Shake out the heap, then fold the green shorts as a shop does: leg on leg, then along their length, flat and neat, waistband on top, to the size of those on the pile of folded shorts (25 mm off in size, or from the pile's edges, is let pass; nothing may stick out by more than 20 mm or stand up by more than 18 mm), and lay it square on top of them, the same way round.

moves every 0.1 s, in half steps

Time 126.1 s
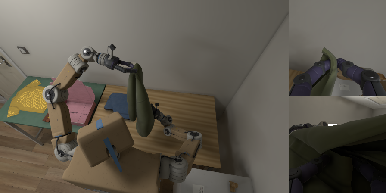C553 R483721397429431514432572513024t500480646i500521647e563746345 L479639393593520469478464410000t500504647i500489647e377661376

Rt500505500i500495500
Rt500505500i500495500
Rt500505500i500495500
Rt500505500i500495500
Rt500505500i500495500
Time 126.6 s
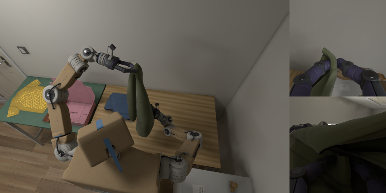C553 R483721397429431514432572513011t500487646i500514647e563746345 L479639393593520469478464410000t500504647i500489647e377661376

Rt500505500i500494500
Rt500505500i500494500
Rt500505500i500494500
Rt500505500i500494500
Rt500506499i500493499
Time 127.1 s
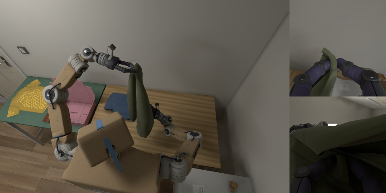C553 R483721397429431514432572513001t500492647i500509648e563746345 L479639393593520469478464410000t500504647i500489647e377661376

Rt500507499i500491499
Rt500510496i500486494
Rt500522488i500469482
Rt500533478i500455466
Rt500535476i500453462
R498496495501498503500i500453463
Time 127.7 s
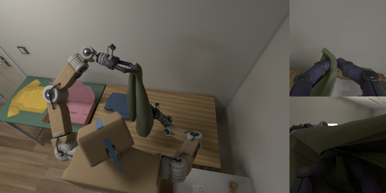C553 R483721397429431513432572513000t500494647i500508648e563746345 L479639393593520469478464410000t500504647i500489647e377661376

hold
R499496497500500500500
R499496497
hold
hold
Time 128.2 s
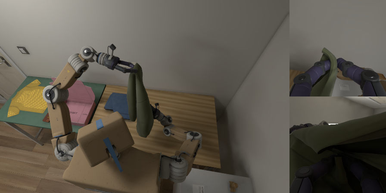C553 R483721397430430513431572513000t500494647i500507648e562746345 L479639393593520469478464410000t500504647i500489647e377661376

hold
hold
hold
hold
hold
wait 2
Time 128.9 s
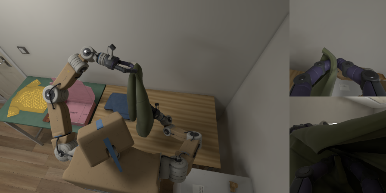C553 R483720397430430513431572513000t500494647i500507648e562746345 L479639393593520469478464410000t500504647i500489647e377661376

hold
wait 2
R516496494504504495500 L497500497
R530494492507510490500 L495502498
R538492489508510488500 L495502498499498502500
R538492489509510491500i500454464 L496502498
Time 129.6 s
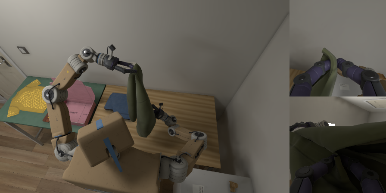C553 R490720396426435515438576521000t500494647i500507648e570741342 L479640393593521470479463410000t500504647i500489647e375661376

R537492491509510489500 L495502498
R536492492509510489500 L494504499502498501500
R536492492509510489500 L494504499
R536490492509510489500 L494504499500498500500
R538488493510510487500 L493506501
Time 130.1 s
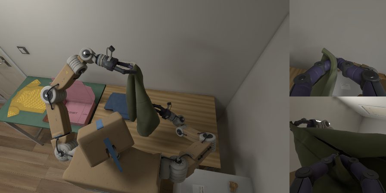C553 R499719395421441517448579532000t500494647i500507648e578735337 L478642394593521471480463409000t500504647i500489647e374661376

R536488492510510487500 L493506501500498500500
R538488493513512486500 L492508503500498500500
R537488495513512486500 L492508503500498500500
R537486497513510486500e520470485 L492510503500496500500
R537484497514510484500e520466485 L492510503499496497500
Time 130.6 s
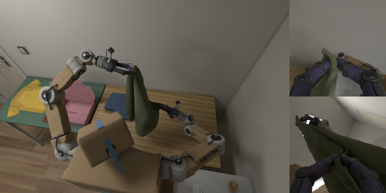C553 R510716394416450520463581546000t500494647i500507648e586727331 L476645396594521474483463409000t500504647i500489647e371663377

R537484497515512482500 L489512504499496497500
R537484497515512482500 L489514504
R536480499516510483500 L491514505501496498500
R538480500517510482500 L492514507
R536480499515510481500 L490516507499496497500
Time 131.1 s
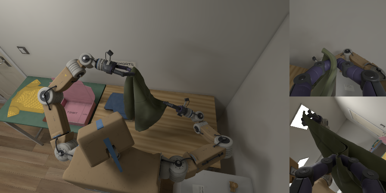C553 R521712395410461522482577561000t500494647i500507648e591719325 L475649398595519477485463408000t500504647i500489647e367665378

R533480500515510481500 L490516507499496497500
R532478502515510482500 L490518507499496497500
R533476500515510482500 L492518507501494498500
R531474499515508482500 L492522507501494498500
R529474500513506482500 L492522507500496496500
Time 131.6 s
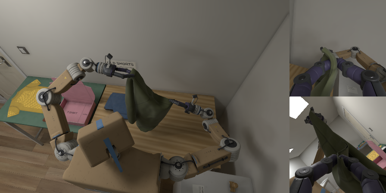C553 R531707395407475526501569572000t500494647i500507648e595710318 L474656401597516481489463408000t500504647i500489647e362670379

R526474501513508482500 L491522509500496496500
R524474500513508482500 L492522507501494498500
R523472497512506483500 L492524507501494498500
R523470497511504485500 L494526508499494497500
R520472500509504484500 L496526509499494497500
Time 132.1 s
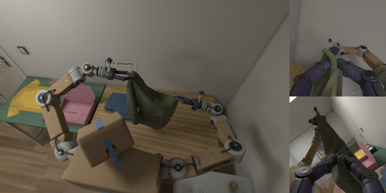C553 R538701396405486528515560579000t500494647i500507648e596704314 L473663404598514487493463408000t500504646i500489647e358674380

R520472500509504484500 L496528509499494497500
R518470499509504484500 L494530508501494498500
R518468499509504484500 L494530508501494498500
R516468499508504486500 L494530508499494497500
R516468499508504486500 L496530509499494497500
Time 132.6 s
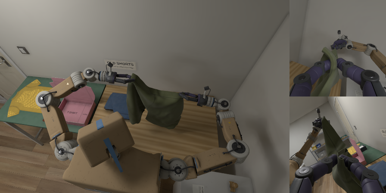C553 R544694396405495531524552582000t500494647i500507648e596700312 L473671407599512491497462407000t500504646i500489647e356678380

R514468498508504486500 L497530507501494498500
R514468498508504486500 L497530507501494498500
R512468499508504486500 L496530509501494498500
R512466499509502484500 L496532509499494497500
R512466499509502484500 L496530509499494497500
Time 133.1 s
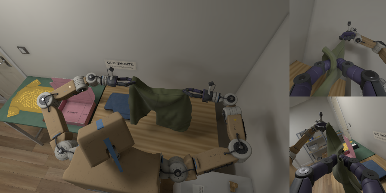C553 R548687397406505533532541585000t500494647i500507648e595693311 L473680410599510497501462407000t500504646i500489647e354683381

R510468498507504485500 L497530507501496498500
R506480496504504491500 L497518503501498498500
R500490496
R497496497
hold
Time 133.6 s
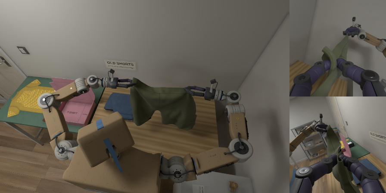C553 R550684397407509536536537585000t500494647i500508648e595690310 L473684411600509498502462407000t500504646i500489647e353685382

hold
hold
R494496495
R493496497
hold
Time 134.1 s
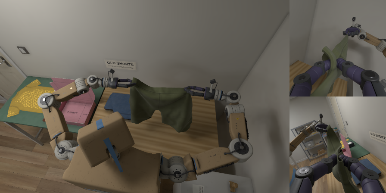C553 R550684397407509535536537585000t500494647i500507648e595690310 L473684411600510498502462407000t500504646i500489647e353685382

R495496496
R495496496
hold
hold
hold
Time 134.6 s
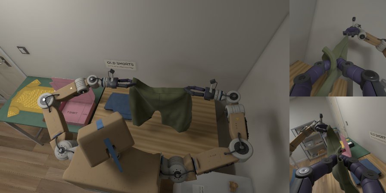C553 R549684397407509536536537585000t500494647i500507648e595689310 L473684411600510498502462407000t500504646i500489647e353685382

R500496496 L494496499
L492496498
R502496495 L490496498
R502496495 L490498498
R502496495 L490498498
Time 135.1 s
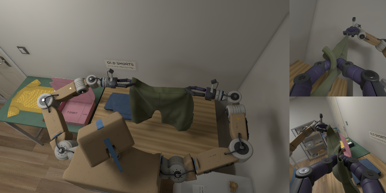C553 R551684397407509536536537585000t500494647i500507648e595690310 L471684412600509498502462407000t500504646i500489647e352685382

R502496496 L490498498
hold
hold
L496496498
hold
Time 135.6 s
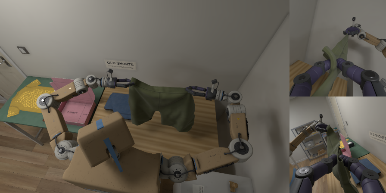C553 R551684397407509536536537585000t500494647i500508648e595690310 L471684412600510498502462407000t500504646i500489647e352686381

hold
hold
hold
hold
hold
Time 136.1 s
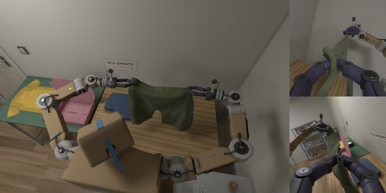C553 R551684397407509536536537585000t500494647i500508648e595690310 L471684412600510498502462407000t500504646i500489647e352686381

hold
hold
hold
hold
hold
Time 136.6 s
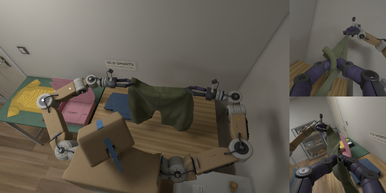C553 R551684397407509536536537585000t500494647i500507648e595690310 L471684412600510498502462407000t500504646i500489647e352686381

hold
R500498496 L492498498
R504498495 L489498499
R505496494 L487498499
R505496494 L487496499
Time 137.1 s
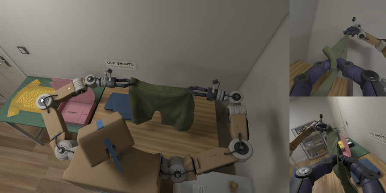C553 R553684396407509536536537585000t500494647i500508648e595690310 L469684412600509498502462407000t500504646i500489647e351686381

hold
hold
hold
hold
hold
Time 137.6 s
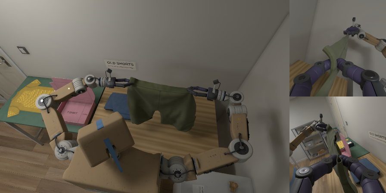C553 R553684396407509536536537585000t500494647i500508648e595691310 L469684412600509498502462407000t500504646i500489647e351686381

hold
R499496497 L495498498
R500496496 L492498498
R500496496 L490498498
R502496495 L490496498
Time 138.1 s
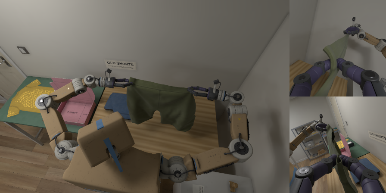C553 R554684396407509536536537585000t500494647i500508648e595691310 L468684412600509498502462407000t500504647i500489647e350686380

hold
hold
hold
hold
hold
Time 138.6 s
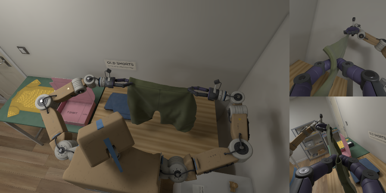C553 R554684396407509536536537585000t500494647i500508648e595691310 L468684412600509498502462407000t500504647i500489647e350686380

hold
hold
hold
hold
R499458526 L504458526
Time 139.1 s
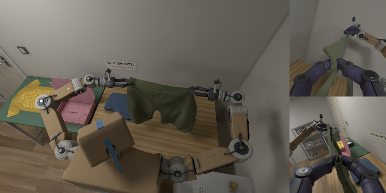C553 R555683397407509536536538585000t500494647i500508648e595691310 L468683413600510498502462407000t500504647i500489647e350686380

R501420555 L511422553
R503414570 L513416568
R502438558 L509438557
R494510504 L498510504
R487584448 L488584448e453534492
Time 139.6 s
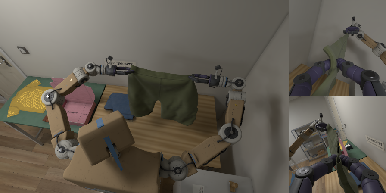C553 R555678406407509535536538585000t500494647i500508648e591689321 L470678421600510498502462407000t500504647i500489647e356683383

R484620409 L482620410
R481632388 L478632393
R484574433 L486574439500500500500
R500466524 L502466529
R510392584499498497500 L512392589
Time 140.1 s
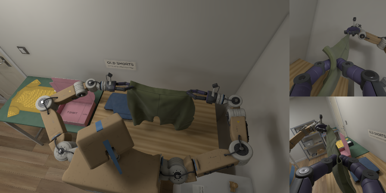C553 R554686398407509536536537586000t500494647i500508648e595692310 L469687414600509499502463407000t500504646i500489647e350689381

R509378590 L513372592
R509380568e443464606 L508378565
R499448511e481484533 L498448510
R488542455e531518446 L489548457
R486600425 L484604429
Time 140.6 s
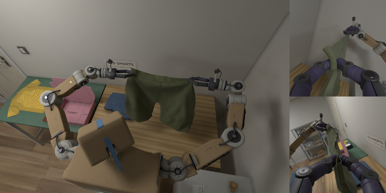C553 R555678404407509535536537586000t500494647i500507648e591688323 L470678420600510499502463407000t500504647i500489647e357682383

R483622407 L482624410e439556485
R482618404 L481618408e445548481
R489552447 L487552452
R499472502500498500500 L496472509
R506436529 L499434535
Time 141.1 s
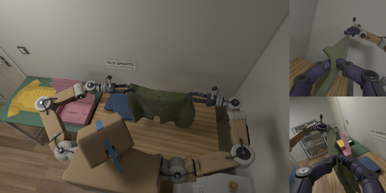C553 R553691394407508535536537586000t500494647i500507648e596693305 L468691410600509499502463407000t500504647i500489647e348689380

R506436525 L496434529
R503456508 L493456510
L495480498
hold
hold
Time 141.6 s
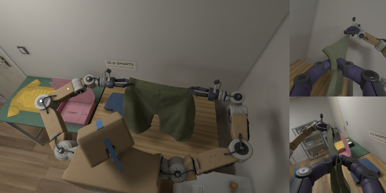C553 R554684396407508535536537586000t500494647i500507648e595691310 L468684412600510499502463407000t500504647i500489647e350686380

hold
hold
hold
hold
B501500496
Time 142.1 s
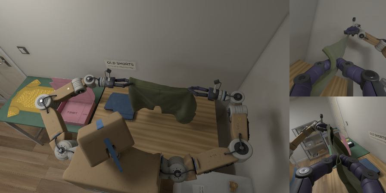C553 R554684396407508535536537586000t500494647i500508648e595691310 L468684412600509498502462407000t500504647i500489647e350686380

B505500483
B510499465
B514498451
B516498444
B515498447
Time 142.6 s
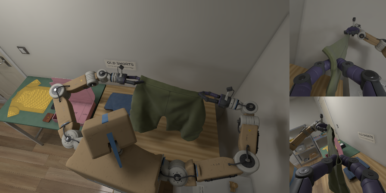C553 R572684385414508551550537578000t500494647i500507648e597691292 L490684416598510481486462408000t500504647i500489647e367686404

B512498457
B507499475
hold
hold
hold
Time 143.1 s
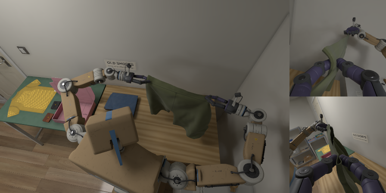C553 R575684380417508555554537576000t500494647i500507648e597691287 L494684415597509477482463409000t500504647i500489647e372686409

hold
hold
hold
hold
hold
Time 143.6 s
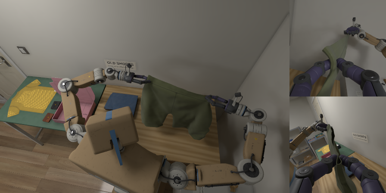C553 R575684381417508555553537576000t500494647i500507648e597691288 L495684415597510477482462409000t500504647i500489647e372686410

hold
hold
hold
hold
hold
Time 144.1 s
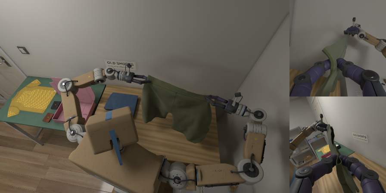C553 R575684381417508554553537576000t500494647i500507648e597691288 L495684415597510477482462409000t500504647i500489647e372686409

R495496498
hold
R496498500 L496498500
R497500503500502500500 L497500503500498500500
R498502510500504500500 L499502511500496500500
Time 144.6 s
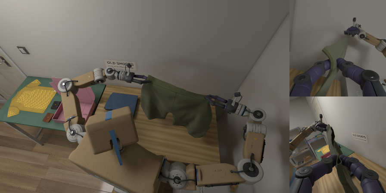C553 R575684382417508555554537575000t500494647i500507648e597691288 L495684416597510478483462409000t500504647i500489647e372686410

R499504517501506498500 L499506517500492500500
R501510527501510498500 L499510526503490499500
R501512536503512499500 L500514533503488499500
R502516543503514499500 L503516541501484498500
R504518548503516499500 L505518546501482498500
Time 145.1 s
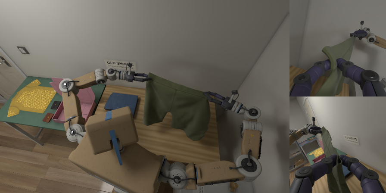C553 R577689392423508563561536570000t500494647i500507648e596691292 L496689426599509489493463407000t500504647i500489647e373687410

R505520553503518499500 L505520551503480499500
R504522559503520499500 L505522555503478499500
R505524562501522498500 L506524558503476497500
R507524567503522499500 L506526560503476497500
R506526569503522499500 L507526562503476499500
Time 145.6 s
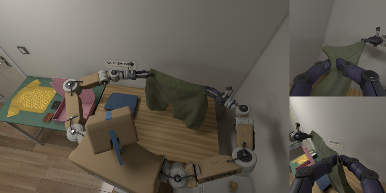C553 R580696410435507576573534559000t500494647i500507648e596691300 L499696442599508510512466407000t500504646i500489647e376691412

R505526571503524499500 L508526565503474499500
R508526570503524499500 L508528565503474497500
R508524570503524499500 L508526563503474497500
R506524569503524499500 L507526561503474499500
R506522564503522499500 L506524558503476499500e538510509
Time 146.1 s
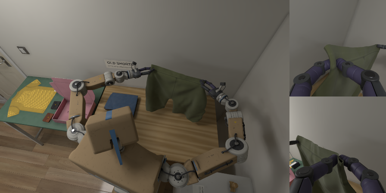C553 R583704430452506587584533544000t500495647i500507648e593693311 L502704461595506532532468411000t500504646i500489647e383696415

R504522559503520499500 L507522556503478497500
R504520554503520499500 L508520550503480497500
R504516548503518499500 L504518544501480498500
R502514543503516499500 L502514538501482498500
R502510534503514499500 L504512530503486499500
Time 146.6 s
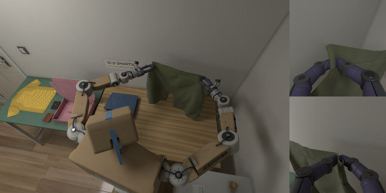C553 R585710444465504594589531532000t500494647i500508648e589697322 L505710475588504547546469417000t500504646i500488648e391699416

R501508527503510499500 L503510523503490499500
R499504517502508501500 L500506515500492500500
R498500508500506500500 L498502510500494500500
R495508496 L496506498500498500500
R493520486499496497500 L492520488500504500500
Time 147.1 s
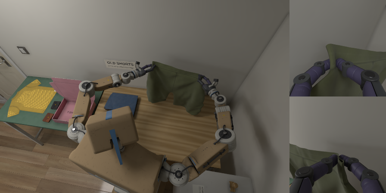C553 R585713447469504595591531528000t500494647i500508648e588699326 L505713478586504551550469419000t500504646i500488648e394701416

R492530479498494499500 L490528482500506500500
R490530478498494499500 L489532482499506502500
R488530477500494500500 L489530480499506502500
R489530475500494500500 L489530480499506502500
R489530475498492499500 L489532480499506502500
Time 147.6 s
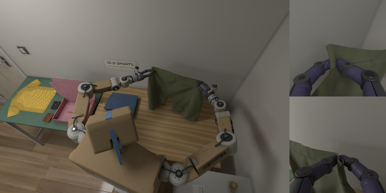C553 R583722442464505593589531533000t500494647i500508648e590703323 L503722473589506546546469417000t500504646i500488648e391705416

R490530473498492499500 L488532477500508500500
R488532473498494499500 L489532475499508502500
R488532473498494499500 L489532475499506502500
R489530471498492499500 L487532474499506502500
R487530470496492498500 L486534472499508502500
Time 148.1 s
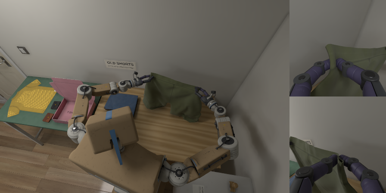C553 R581732435458507590587531538000t500494647i500508648e591707320 L501732467591508540541469414000t500504646i500488648e387710416

R486532469496492498500 L486532472499508502500
R485534467496492498500 L486536469499508502500
R485534465498492499500 L486534467497508501500
R485532465497492501500 L485534467497508501500
R486534463496492500500 L485536467499508502500
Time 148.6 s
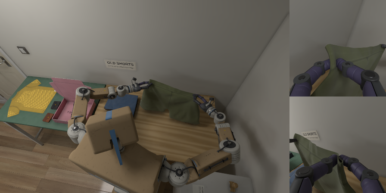C553 R578742427452510587584532543000t500495647i500508648e593710315 L498742458594510533535468412000t500504646i500488648e383714415

R484532462496492498500 L485536465499508502500
R484534462496492498500 L484536464497508503500
R483536461496492500500e502508496 L484536464497508503500
R483536459494492499500 L484538462497508501500
R483534459494492499500 L483538461497508501500
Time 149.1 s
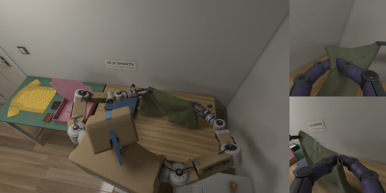C553 R574753416446514583582533547000t500495647i500508648e594711311 L494753449596512526529467410000t500504646i500488648e379719414

R484536458496492500500 L482540459497508503500
R482536457496490498500 L482536459497508503500
R483536455496490498500 L482538459497508501500e497512497
R482536457496492500500 L483538459497508501500e503508499
R482536457496492500500 L484538458499508502500e506504501
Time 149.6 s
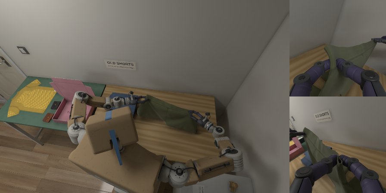C553 R570764405440518578578535552000t500495647i500508648e595714307 L490764438597515519524465409000t500504646i500488648e377722412

R482536457494492499500 L482540457498508504500e510502502
R483536455494490499500 L481540456497508503500e514500504
R482536457496490498500 L482538459497508501500e518504504
R487524470498494499500 L487524470497506501500e516504503
R493506486
